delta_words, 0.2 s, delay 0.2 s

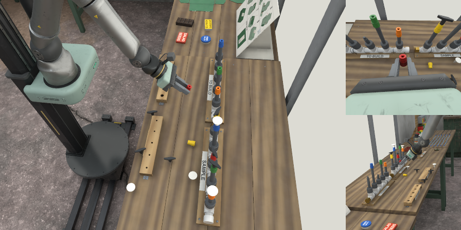R 12 792 689, 74 66 -14, -11 -9 -99, 20. Camera 959, -4 81 58, 100 5 0

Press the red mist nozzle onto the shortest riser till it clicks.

R right 52 up 11 away 75 tipaway 1 cw 1 tipright 17 close 20
